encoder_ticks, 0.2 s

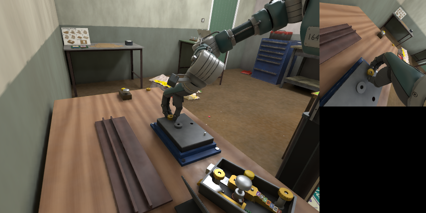R joints 56 22 -77 96 29 -115 125, 522 -68 59, 0 0 -100, 46 -89 0, 16, tips 15 30 124, 24 62 125, 6 60 125, -10 43 56, -22 42 51. Torso joints 813. Base. Camera 667 450 361, -17 -88 -45, -98 17 4
2680,2300,1172,3139,2373,734,3472,16,15,30,124,24,62,125,6,60,125,-10,43,56,-22,42,51,813,0,0,2048

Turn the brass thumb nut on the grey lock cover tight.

2681,2302,1171,3142,2373,735,3469,1,16,46,119,22,54,123,6,53,122,-10,43,56,-21,42,51,813,0,0,2048
